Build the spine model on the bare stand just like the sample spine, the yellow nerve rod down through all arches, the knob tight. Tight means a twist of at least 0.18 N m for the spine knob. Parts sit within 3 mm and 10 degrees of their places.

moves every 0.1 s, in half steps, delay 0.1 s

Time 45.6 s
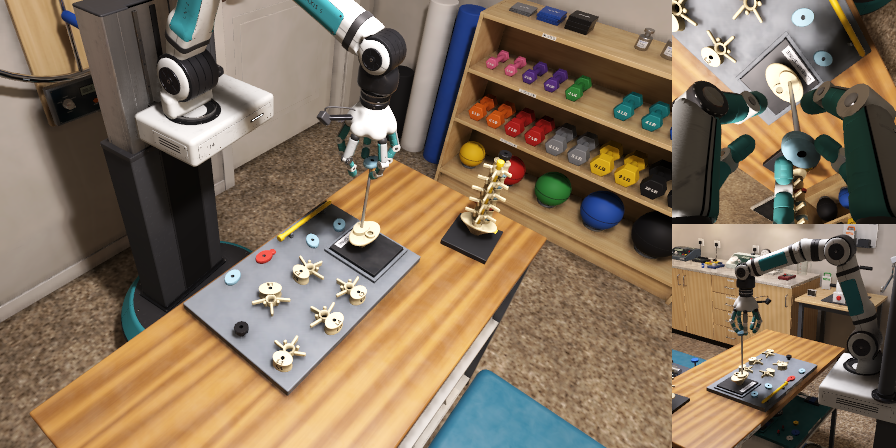C543 R525658468499600502568499573058t500464647i534489647m522530647r478530647l466489647e444565520

hold
R498500500r511498497
R498506500m490498498
R496512500
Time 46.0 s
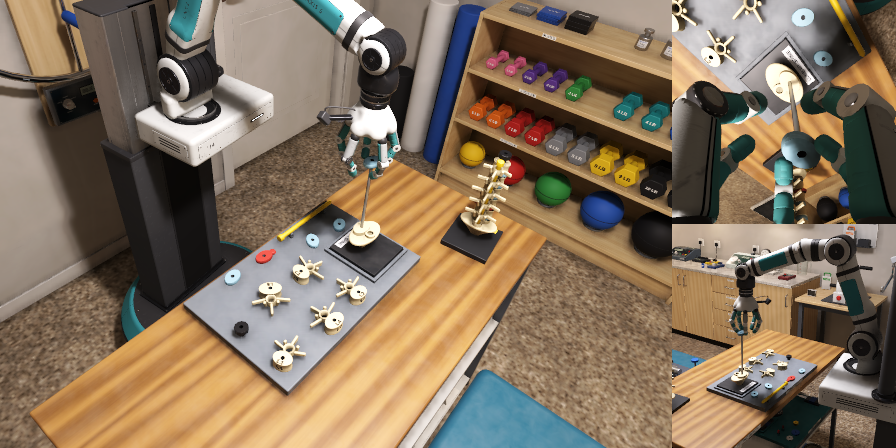C543 R525658468499600502568499573058t500464647i534489647m522530647r478530646l466489647e444565520

R496516500m489498498
R498516500
R498510500
Rr511498498
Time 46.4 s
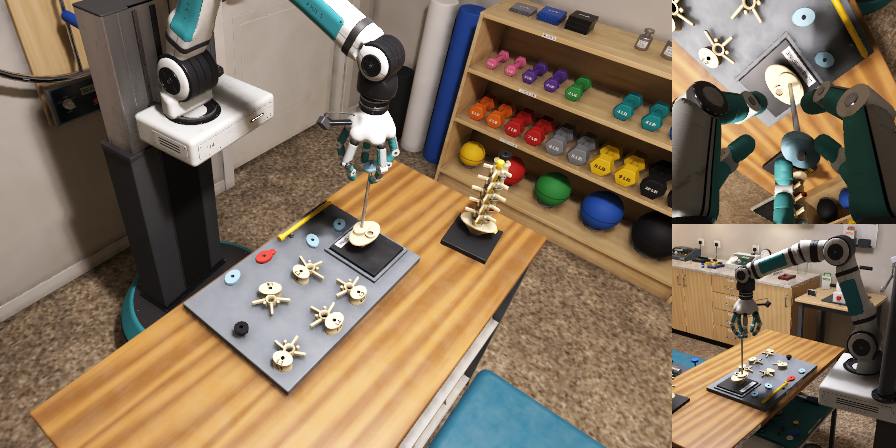C543 R525661468500600502568499573057t500464647i534489647m522530647r478530646l466489647e444565519

Rm489498497
Rr512498498
R496500500502500498500
R496514498506500495500
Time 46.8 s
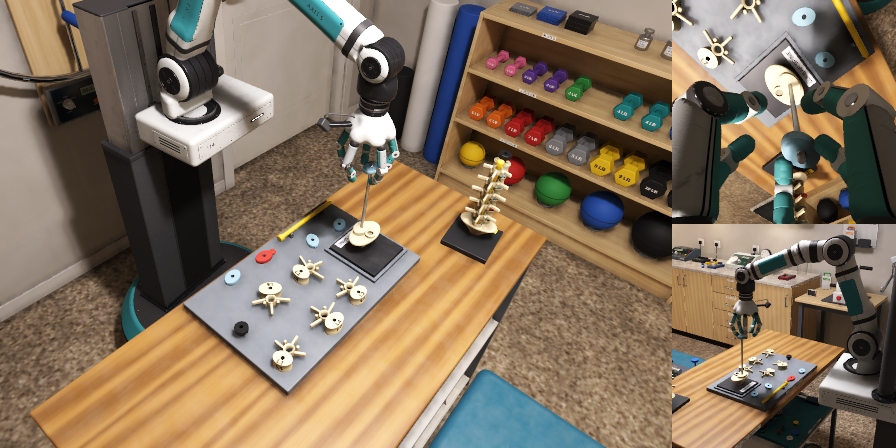C543 R525662468499600502568499573057t500464647i534489647m522529647r478530647l466489647e445565519

R496530498509500491500r512497497
R496548498516500484500
R494560497522500479500r513497497
R494568497524500477500
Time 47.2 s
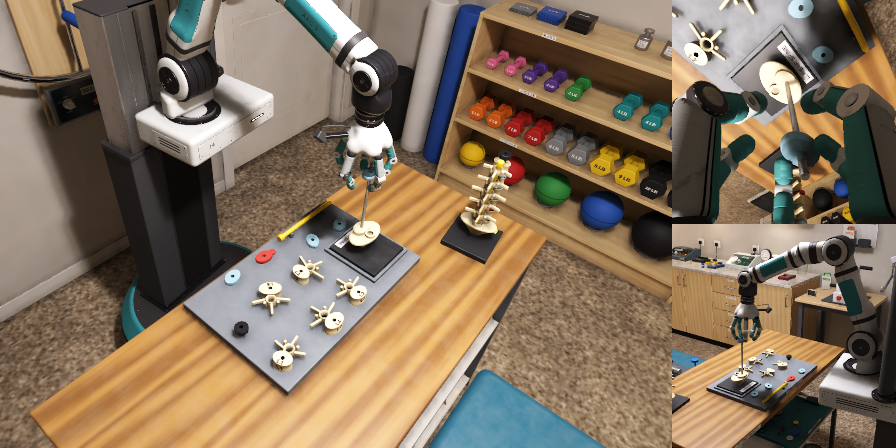C543 R525668468506599509568489573057t500464647i534489647m521529647r478530647l466489647e445566517

R496570496524500477500
R496574498514500484500
R496580500505500493500m489499497
R496584502
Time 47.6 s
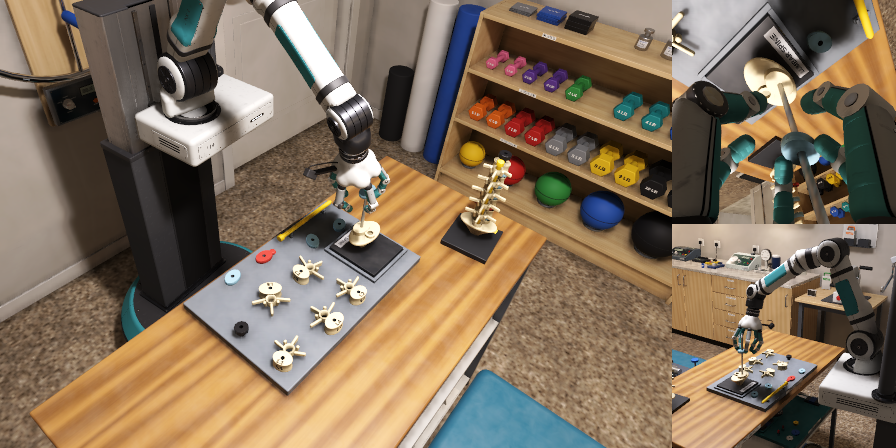C543 R525683468520595524565469569057t500464647i534489647m522529647r478529647l466489647e448569510

R498582500
R496570500
R496554500m488499498r513498497
R496536500
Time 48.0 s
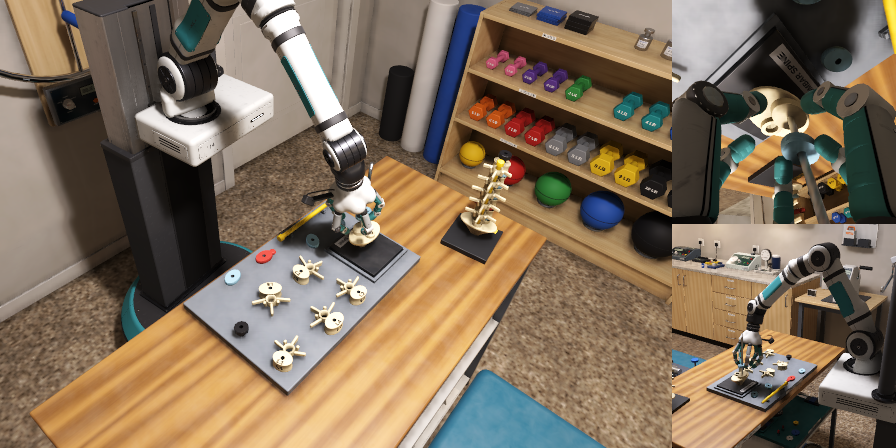C543 R525701468520595525565468569057t500464647i534489647m522529646r478529647l466489647e454574504

R496524500t500499500i501500500m489500498r513499497l498499500
R496512498t500495500i505498500m491503498r510502497l495498500
R494504497t500492500i508497500m494506498r508506497l492497500
R491498493t500489500i510497500m497509498r505510498l490497500
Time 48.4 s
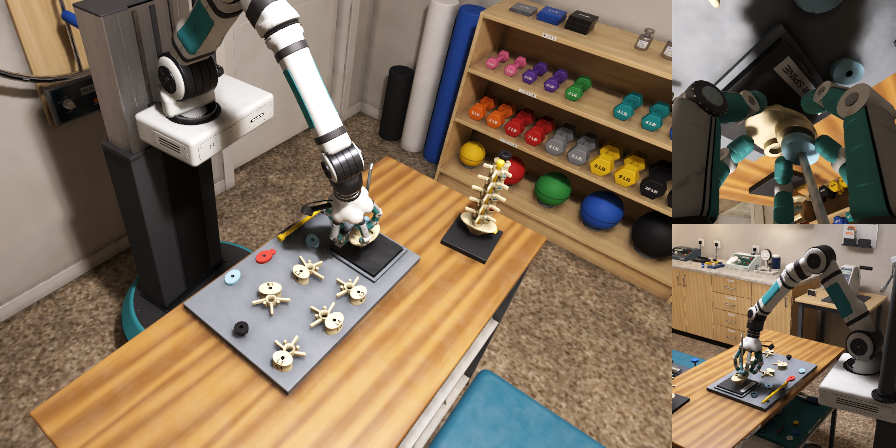C543 R525707468521595524565468569059t500462647i535489647m522531647r478530647l464489647e457577502

R489496491t500489500i511497500m500512498r501513498l489496500
R489494491t500489500i511496500m504513499r498514499l489496500
R489494491t500489500i512496500m506515499r495516499l489496500
R489496489t500489500i511496500m511510500r492516499l489497500
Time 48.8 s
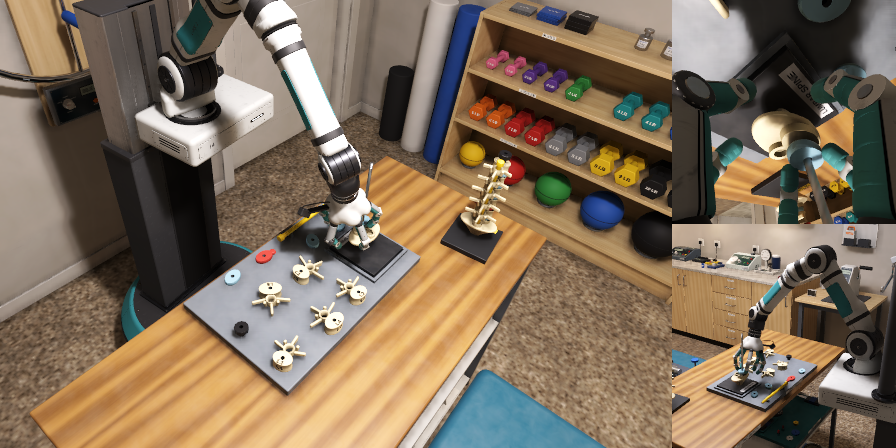C543 R523706466521595524565468569083t500449647i547485647m523543645r477543645l453485647e456576501

R489496489t500493500m510503501r489505501
Rm508499501r491498501
Rm504498501r494494502
hold
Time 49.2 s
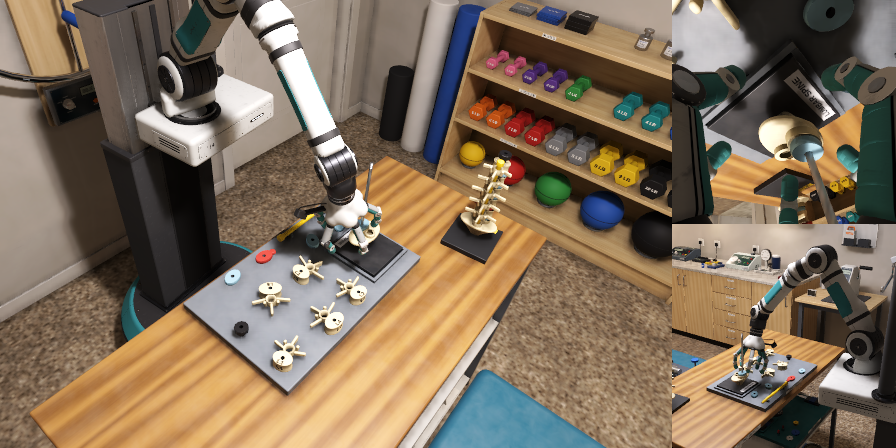C543 R521706464521595524565468569108t500439647i558481647m534551646r467554646l442482647e455576501

hold
Rm500499500
hold
hold
R500498500
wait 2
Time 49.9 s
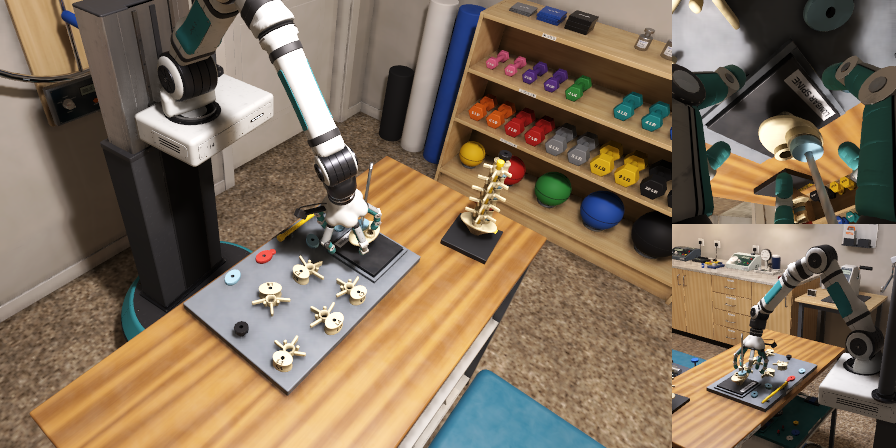C543 R521706464521595524565468569107t500439647i558481647m536550646r464550647l442482647e455576501

hold
R478486482500502500500
R458476462498508502500
R441482458494528505500
